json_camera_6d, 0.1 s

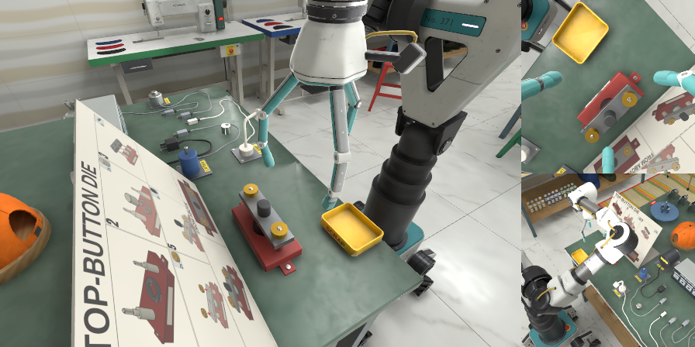R 77 -5 397, 2 76 65, -77 43 -47, 120, tips 0 -66 200, 57 33 199, -57 33 199. Base. Camera 444, -2 -76 -65
{"arm": {"position": [0.077, -0.005, 0.397], "rotation": [0.637, 0.497, -0.589, -0.771, 0.426, -0.474], "gripper": 0.120, "thumb": [0.000, -0.066, 0.200], "index": [0.057, 0.033, 0.199], "middle": [-0.057, 0.033, 0.199]}, "base": [0.000, 0.000, 0.000]}

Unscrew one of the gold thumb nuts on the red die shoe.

{"arm": {"position": [0.073, -0.006, 0.400], "rotation": [0.636, 0.494, -0.593, -0.771, 0.427, -0.472], "gripper": 0.120, "thumb": [0.000, -0.066, 0.199], "index": [0.058, 0.033, 0.199], "middle": [-0.058, 0.033, 0.199]}, "base": [-0.001, -0.001, 0.001]}
